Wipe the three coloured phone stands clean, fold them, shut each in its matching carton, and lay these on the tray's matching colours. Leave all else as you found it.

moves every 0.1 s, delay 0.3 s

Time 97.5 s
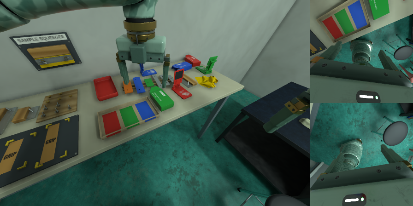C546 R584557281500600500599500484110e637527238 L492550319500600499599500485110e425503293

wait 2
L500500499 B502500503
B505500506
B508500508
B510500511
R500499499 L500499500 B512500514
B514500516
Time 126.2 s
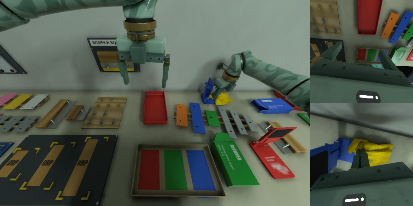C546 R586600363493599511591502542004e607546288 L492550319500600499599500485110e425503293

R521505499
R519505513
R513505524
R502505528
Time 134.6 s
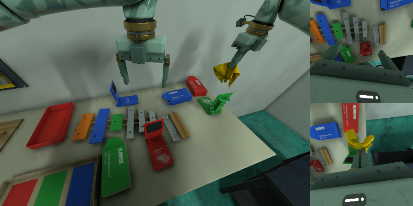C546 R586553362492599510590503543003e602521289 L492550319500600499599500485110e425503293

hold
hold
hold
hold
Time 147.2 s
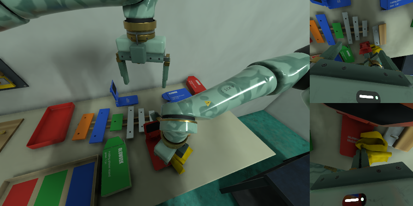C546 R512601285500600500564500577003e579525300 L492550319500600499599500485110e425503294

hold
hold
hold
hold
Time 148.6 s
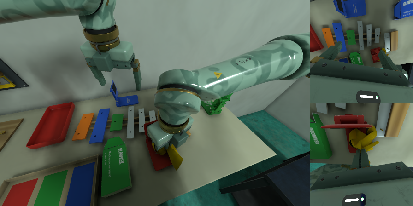C546 R512583286500600501588500547003e580517297 L469553320500599515599503485110e405506287

R541500521499551499500 L447506503510499501500
R533501533500551499500 L459505502508500502500
R525501542500551499500 L477503501
R518501546500550499500
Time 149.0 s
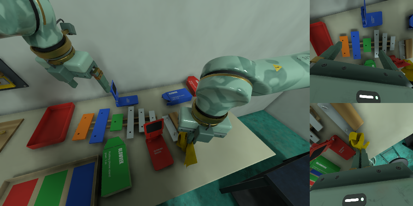C546 R532581288499600500597501474003e601518289 L443556322499595532599505486110e382517274

R513500548500550499500
R510500549501551499500 L500500500
R509500549501551499500
R509500549501550499500
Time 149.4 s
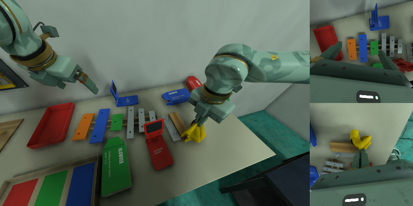C546 R541581306499600500553500415003e609522284 L435557322498593537599508486110e375523266

R509501549501550499500
R508501550501551499500
R508503549501551499500
R508505547502548499500
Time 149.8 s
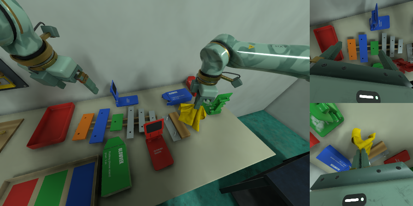C546 R544581328500600500481500402003e605525288 L435557322498593537599508486110e375523266

R508512537502539500500
R506518526501528500500
R503513514501515500500
R501505505
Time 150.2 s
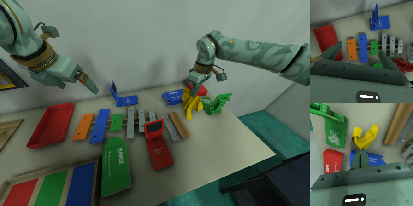C546 R547582346500600499425500434003e596528294 L435557322498593537599508486110e375523266

L500499499
hold
hold
hold
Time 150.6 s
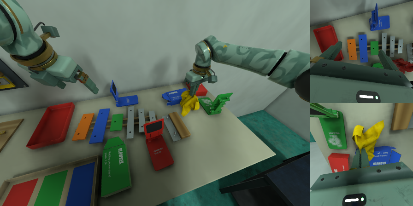C546 R548587353500600500411500455003e593532296 L435557322498593537599508486110e375523266

R500499499
hold
R501499500
R512502502
R527505504
R540508505
R547510506
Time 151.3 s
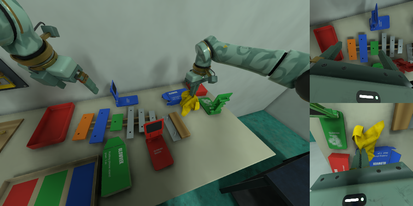C546 R548587353500600500411500455003e593532296 L435557322498593537599508486110e375522266

R539515505
R526520504500500499500
R513524502
R504524500
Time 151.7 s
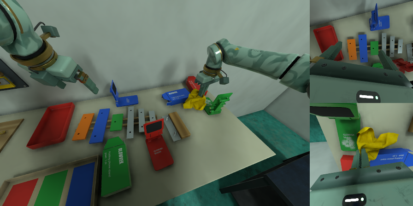C546 R563591356500600500411500455003e600533293 L435557322498593537599508486110e375523266

R498516499
R493506498500500500500
R492505495
R494505492
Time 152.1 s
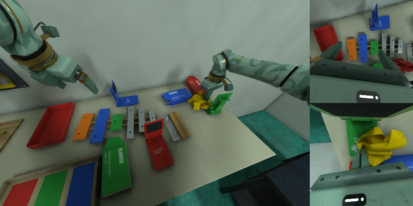C546 R571601357500600500411500455003e602539292 L435557322498593537599508486110e375523266

R500505491
R505505491
R511505494
R515505498
